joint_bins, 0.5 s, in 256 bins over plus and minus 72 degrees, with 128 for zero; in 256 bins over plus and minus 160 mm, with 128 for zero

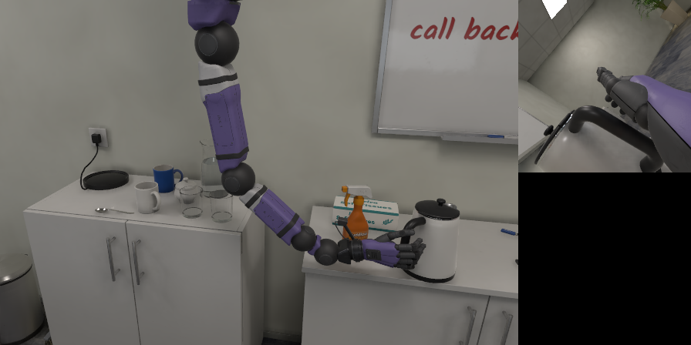R joints 145 3 58 -9 41 89, -399 -369 75, -17 -97 20, -98 18 7, 0, tips 64 96 79, 23 89 110, 5 93 116, -14 87 111, -33 76 96. Torso joints 332. Base. Camera -927 518 607, 77 -54 -35, -57 -82 1

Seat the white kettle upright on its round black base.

116 136 118 144 130 136 0 128 128 128 127 114 125 128 112 124 129 113 125 130 116 125 128 128 128 128
